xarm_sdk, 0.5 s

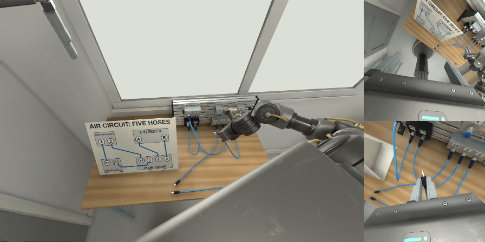R 414 -399 167, 45 11 -89, 24 -97 0, 12. L 450 81 678, 0 0 -100, 0 -100 0, 110. Base. Head -27 51. Camera 118 -35 808, 56 -29 -78, -46 -89 0
right.set_servo_cartesian([413.6, -398.8, 166.8, 179.9, -27.5, 13.9])
right.set_gripper_position(94)
left.set_servo_cartesian([450.1, 81.3, 677.7, -180.0, 0.0, 0.0])
left.set_gripper_position(850)
base.move(0.0, 0.0, 0.0)
head.move(-27.1, 51.0)

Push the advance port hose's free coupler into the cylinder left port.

right.set_servo_cartesian([450.3, -443.9, 173.5, 179.5, -28.6, -7.4])
right.set_gripper_position(0)
left.set_servo_cartesian([450.0, 81.4, 677.7, -180.0, 0.0, 0.0])
head.move(-27.0, 50.9)
